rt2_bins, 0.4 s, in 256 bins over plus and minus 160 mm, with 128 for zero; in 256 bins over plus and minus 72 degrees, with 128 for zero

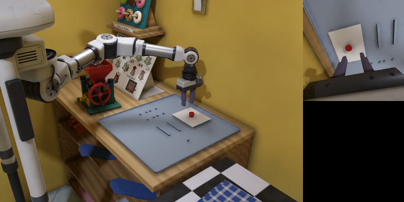R 847 -140 87, -1 -1 -100, -99 11 0, 40. Base. Camera -77 -887 693, 61 65 -46, 73 -68 1

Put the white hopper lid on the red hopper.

0 135 116 121 128 128 128 163 128 128 128
